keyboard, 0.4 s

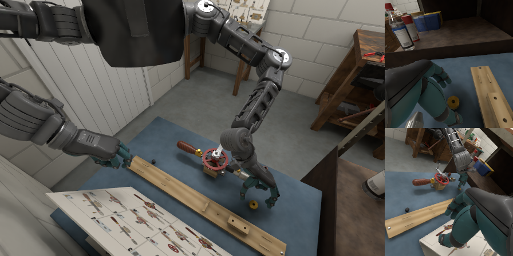R -216 422 256, 0 100 0, 100 0 5, 42, tips 15 18 124, 23 76 125, 6 76 125, -10 40 66. L 216 571 209, -9 91 -40, -98 0 22, 68, tips 15 -4 125, 24 -88 126, 6 -86 125, -10 -40 66. Base. Camera 614, 1 73 68, 100 -1 0

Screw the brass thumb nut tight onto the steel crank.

L> a1 s1 i9 q5 l2 x27 thumb 0 -14 0 index 0 10 0 middle 0 6 0
